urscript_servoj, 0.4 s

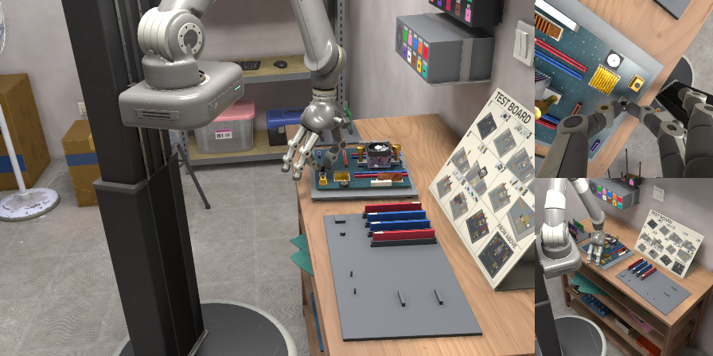R joints -69 45 -36 134 59 29 102, 348 194 66, -3 -6 -100, -68 -73 6, 6, tips 0 -15 175, 30 95 176, 0 14 178, -30 95 176. Torso joints 877. Base. Camera 713 -1104 717, -33 83 -46, 94 34 -7
servoj([-1.2091, 0.7848, -0.6224, 2.3411, 1.0348, 0.5114, 1.7742])
rq_move(245)
set_thumb([0.000, -0.015, 0.175])
set_index([0.030, 0.095, 0.176])
set_middle([0.000, 0.014, 0.178])
set_ring([-0.030, 0.095, 0.176])
set_torso([0.877])
set_base([0.000, 0.000, 0.0000])

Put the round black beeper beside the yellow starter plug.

servoj([-1.2403, 0.8114, -0.6555, 2.3132, 0.9585, 0.5659, 1.8331])
rq_move(255)
set_thumb([0.000, -0.004, 0.170])
set_middle([0.000, -0.004, 0.169])
set_base([0.000, 0.000, -0.0005])
